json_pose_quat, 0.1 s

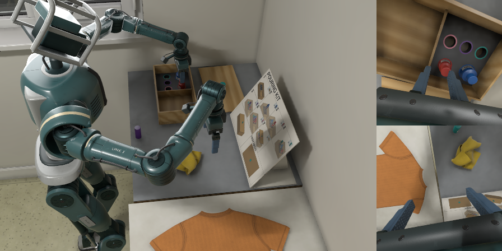R 501 -209 319, 0 0 -100, 0 100 0, 110. L 515 380 100, 1 1 -100, -2 100 1, 37. Base. Camera 206 -1177 1421, 15 68 -72, 98 -21 1
{"right": {"position": [0.501, -0.209, 0.319], "rotation": [0.000, 0.000, 1.000, 0.000], "gripper": 0.110}, "left": {"position": [0.515, 0.380, 0.100], "rotation": [0.003, -0.009, 1.000, 0.003], "gripper": 0.037}, "base": [0.000, 0.000, 0.000]}

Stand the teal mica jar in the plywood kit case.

{"left": {"position": [0.497, 0.337, 0.107], "rotation": [0.001, -0.035, 0.999, -0.001]}}
